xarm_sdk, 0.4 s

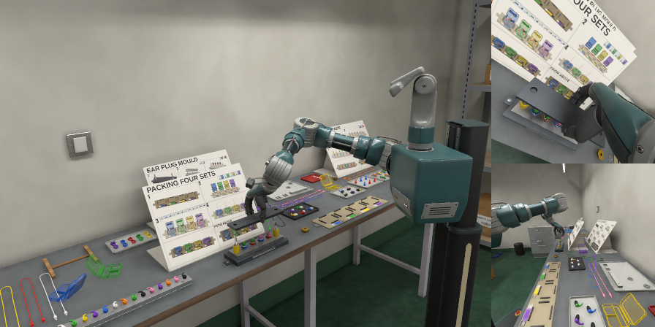R 579 -77 134, 0 -1 -100, 58 -81 1, 46, tips 16 16 124, 24 77 126, 6 77 126, -10 43 56, -22 41 51. Base. Camera 612 1103 668, 0 -96 -27, -100 2 -5
arm.set_servo_cartesian([579.1, -77.2, 133.9, 179.5, 0.2, 35.6])
arm.set_gripper_position(406)
arm.move_thumb(15.8, 16.4, 124.4)
arm.move_index(24.2, 77.1, 125.5)
arm.move_middle(6.2, 77.2, 125.7)
arm.move_ring(-9.8, 43.1, 56.2)
arm.move_little(-21.7, 41.4, 50.8)
base.move(0.0, 0.0, 0.0)

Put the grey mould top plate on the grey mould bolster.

arm.set_servo_cartesian([580.8, -73.7, 107.0, 179.6, 0.2, 36.7])
arm.set_gripper_position(276)
arm.move_thumb(19.3, 52.6, 113.3)
arm.move_index(22.3, 58.1, 121.5)
arm.move_middle(5.5, 59.3, 119.5)
arm.move_ring(-9.9, 43.3, 56.1)
arm.move_little(-21.3, 41.4, 50.7)
